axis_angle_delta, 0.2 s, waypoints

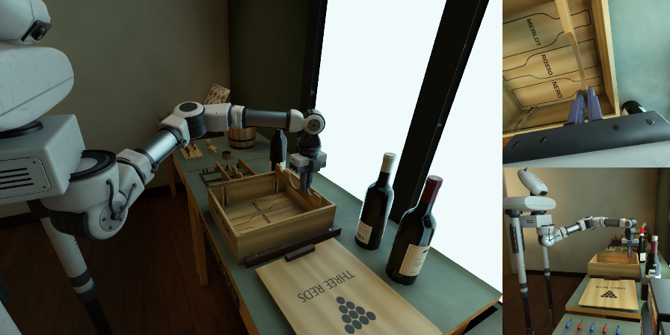R 823 97 147, 0 0 -100, 100 4 0, 7. Base. Camera 377 -508 576, 34 83 -44, 92 -38 1

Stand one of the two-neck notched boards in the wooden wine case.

position: 0.0 0.0 -2.0; rotation: 0.33 -0.24 -0.91 0.2; gripper: 0.0
